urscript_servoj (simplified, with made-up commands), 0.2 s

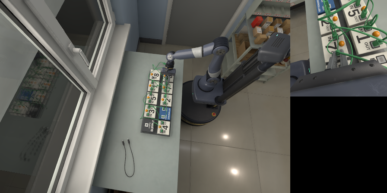R joints 2 21 92 39 72 -106, 462 117 842, 1 59 -80, 100 -1 1, 12. Torso joints 278. Base. Camera 565 715 1935, 5 -38 -93, -99 -13 -1
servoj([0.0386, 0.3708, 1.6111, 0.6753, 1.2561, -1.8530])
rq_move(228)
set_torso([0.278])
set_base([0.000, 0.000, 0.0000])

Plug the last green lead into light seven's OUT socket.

servoj([0.0339, 0.3837, 1.6309, 0.6739, 1.2265, -1.8674])
rq_move(254)
set_torso([0.277])
set_base([0.000, 0.000, 0.0001])
